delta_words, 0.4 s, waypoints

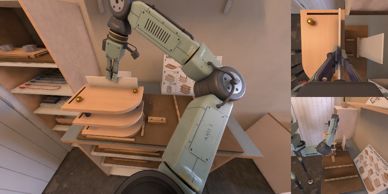R -148 205 392, -35 94 2, 8 1 100, 6. Base. Head 5 40. Camera 489, 0 64 77, 100 0 0

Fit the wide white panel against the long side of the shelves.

R left 2 down 21 tipnear 1 tipright 16 close 6 B500500500
